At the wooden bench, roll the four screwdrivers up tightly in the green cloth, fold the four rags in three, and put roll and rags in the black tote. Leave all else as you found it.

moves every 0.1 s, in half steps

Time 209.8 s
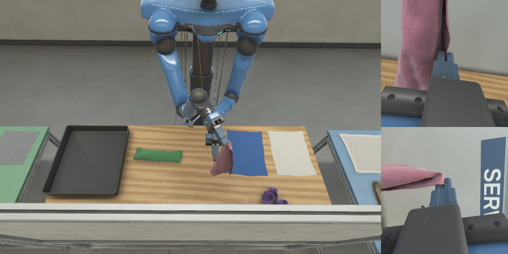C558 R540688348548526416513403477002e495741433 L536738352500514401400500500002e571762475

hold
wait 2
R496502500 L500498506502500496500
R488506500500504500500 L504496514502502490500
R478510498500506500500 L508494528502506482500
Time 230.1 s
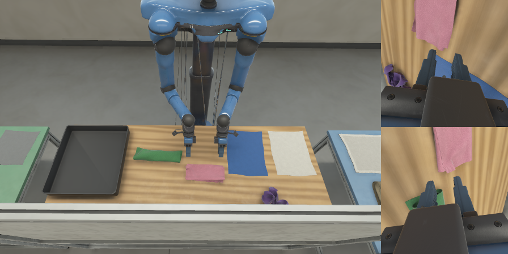C558 R501803389500582443501443418031e466762494 L552802389500582443500557582029e581762496

B498505500
L500500500 B495512500
B493518499
B490524499
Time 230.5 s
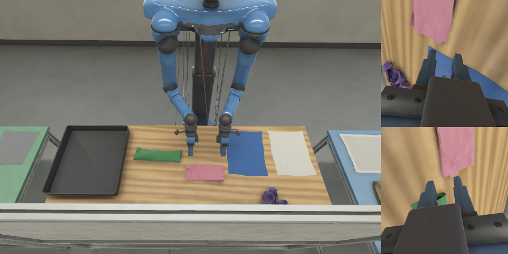C558 R506803391500582443500443418031e470762496 L557803391500582443501557582029e586762498

B488529500
B486533500
B485537499
B483540498
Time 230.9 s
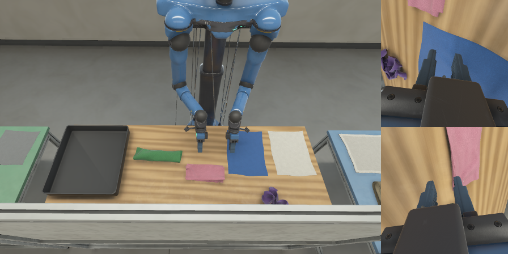C558 R522803398500582443500443418031e484762502 L573803397500582443501557582029e600762504

B482543499
B481545499
B481546499
B481546499
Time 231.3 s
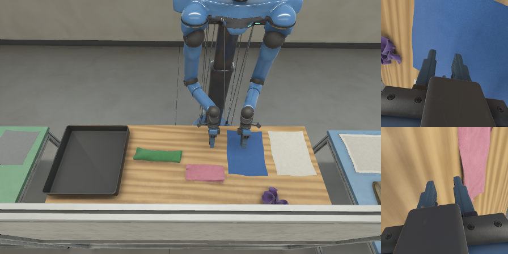C558 R542803406500582443500443418031e504762510 L593803406499582443501557582029e620762512

B481546499
B481545499
B482543499
B484540499
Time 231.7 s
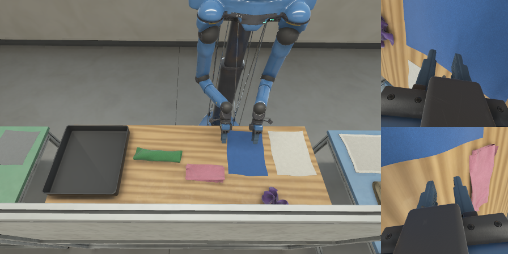C558 R561803414499582443500443418031e524762518 L612803414499582443501557582029e640762520

B485537499
B486533499
R498500498 B488528499
B491522499
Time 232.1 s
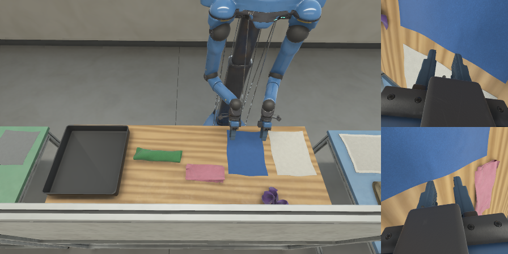C558 R575803420499582443500443418031e539762524 L626803419499582443501557582029e655762526

B493517500
B495511500
B498505500
hold
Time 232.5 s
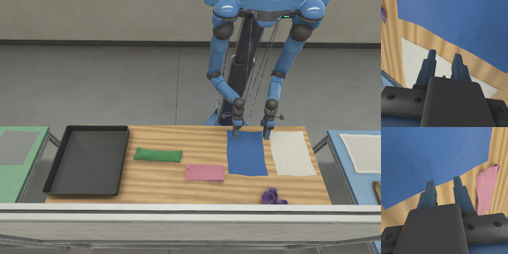C558 R579803422499582443500443418031e544762527 L630803421499582443501557582029e660762528

hold
hold
hold
hold
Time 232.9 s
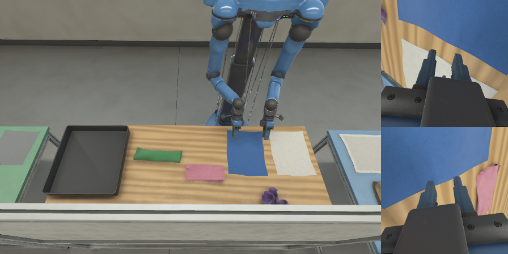C558 R578803421499582443499443418031e544762526 L629803420499582443501557582029e660762528

R502500490504500500500 L498500490504500500500
R498502474510500500500 L492502474510500500503
R493508452518500500500 L483508450518500500500
R493512434526500500503 L479512432526498500504
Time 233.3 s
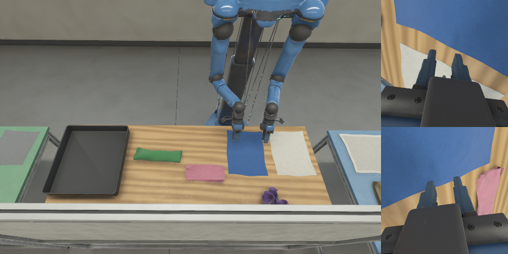C558 R578804414500587452500452413031e548763519 L627804413499588452501548588031e656763519

R493514432530500500500 L479514430530498500500
R493516438530500500500 L481516436530500500500
R495516446530500500500 L483518444530500500500
R495516454530500500500 L485518452530498500500
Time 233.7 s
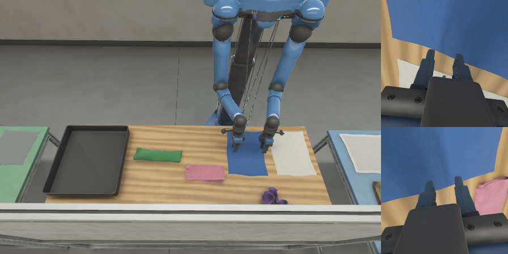C558 R577808401500596473500473404034e554759496 L623808399500596473501527596033e648759494

R496520462528500500500 L488518462528500500500
R498522468528500500500 L492522466528500500503
R498522474530498502500 L494524472530498500500
R498524478528500500503 L496524480528498500500
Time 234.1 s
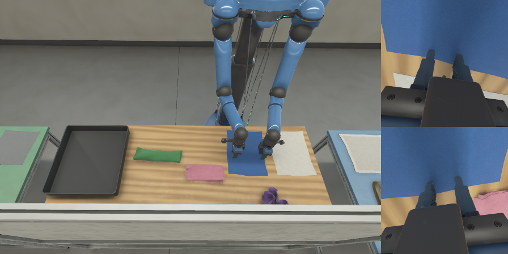C558 R576813394500600495500495400034e558752477 L621813392500600495500505600034e643750474

R500528486516500500500 L498528488516500500500
R500530492 L502532492
R500526500500500500500 L502526498
R500518502 L500518502
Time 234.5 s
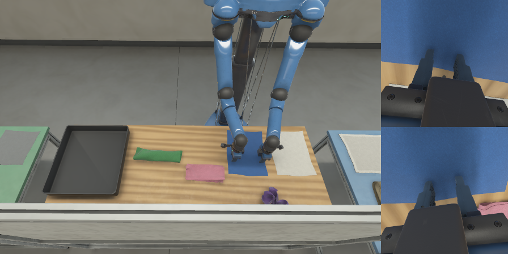C558 R576819392500600500500500400037e559747469 L621819391500600500500500600036e642746467

R500512500 L500510502
L500506500
hold
R500500500
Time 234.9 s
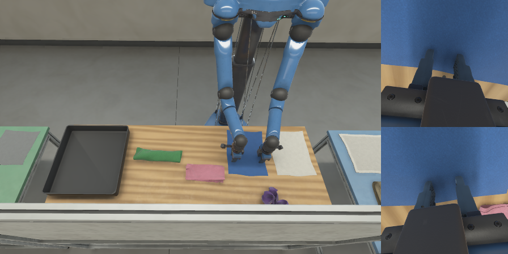C558 R576820392500600500500500400037e559747469 L621821391500600500500500600036e642745466

R500500502
hold
hold
hold
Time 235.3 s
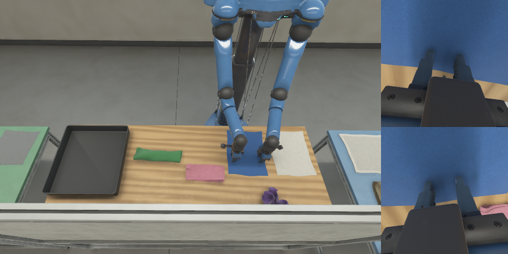C558 R576820392500600500500500400037e559747469 L621820391500600500500500600036e642745466

R500502500 L500502500
R500508500 L500506500
R500510500
R500508500500500500497 L500502500
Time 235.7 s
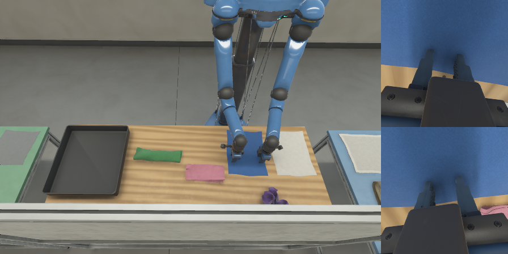C558 R576821392500600500500500400037e559747469 L621821391500600500500500600036e641745466

R500510500500500500496 L500504500
R500508502500500500509
L500506498
hold
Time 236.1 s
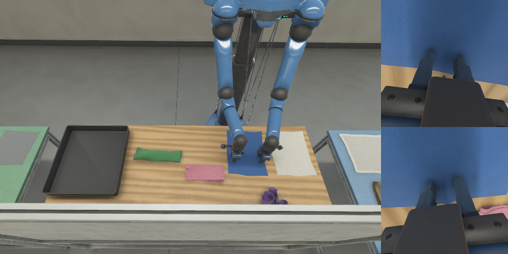C558 R576821392500600500500500400036e559747469 L621821391500600500500500600036e641745466

R500510500500500500497 L500506500500500502495
hold
L500506500500500500495
hold
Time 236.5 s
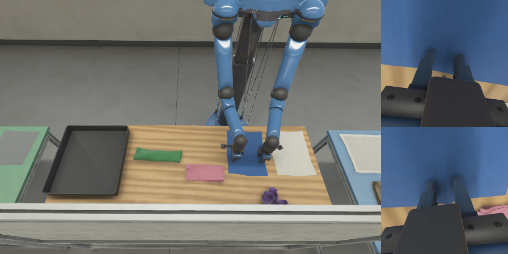C558 R576821392500600500500500400031e559746468 L621821391500600499500501600036e641745466

hold
R500508502
hold
hold
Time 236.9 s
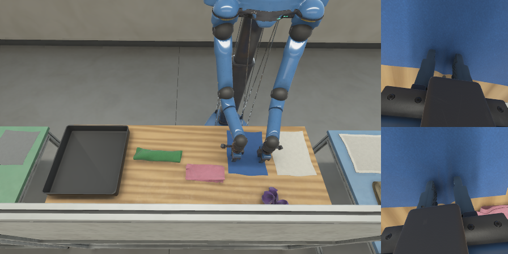C558 R576821392500600500500500400031e559747469 L621821391500600500500500600031e641745466

R500508502500500500495 L500508502500500500494
R500510504 L500506504
R500510506500500500490 L500506506500500500495
R500510510 L500506506
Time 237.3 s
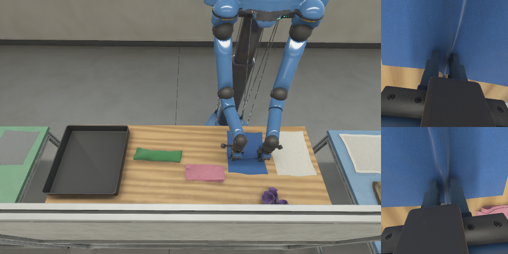C558 R576821393500600499500499400020e559747469 L621821391500600499500501600020e642746467

R498508508500500500494 L500508506502500500495
R498508510502500500500 L500506508
R498508508502500500496 L500506508500500500495
R498508510 L500506508
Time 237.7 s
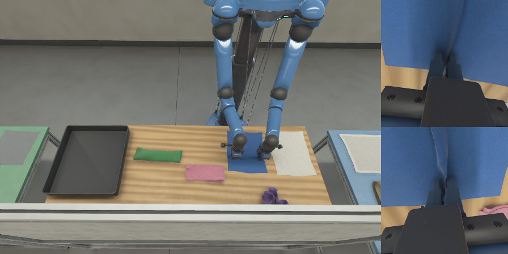C558 R576821394500600500500500400011e559748471 L621821392500600499500501600010e642747468

R500510510500500500497 L500508510500500500497
R500508510 L500506510
R498508510502500500495 L500506508502500500495
R498508508 L500506508
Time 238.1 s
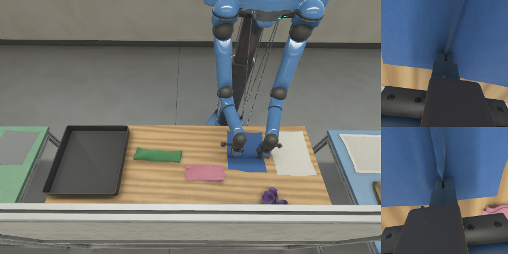C558 R576821395500600499500499400002e558749472 L621821394500600499500501600002e642748469

R498508508 L500506508
R498508510 L500508510
R498508510
L500506508
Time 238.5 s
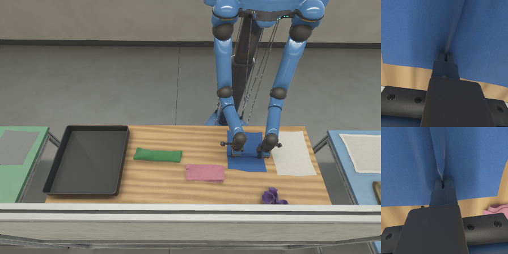C558 R576821396500600499500499400002e558750473 L621821395500600499500501600002e642748471

R500510506
hold
hold
hold
R500504508500500500500 L502502506500500500500
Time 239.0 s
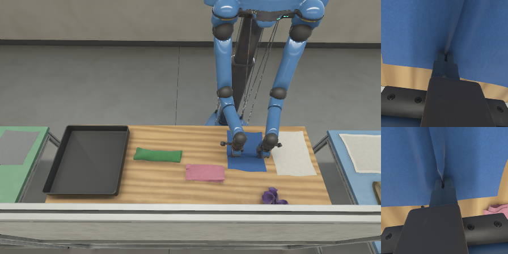C558 R576821396500600499500499400002e558750473 L621821395500600499500501600002e642748471

R500498512498500500500 L502496510496500500500
R500488518492500500500 L502486514492500500500
R500476522488500500500 L500476520490500500500
R500470528486500500500 L500470526488500500500
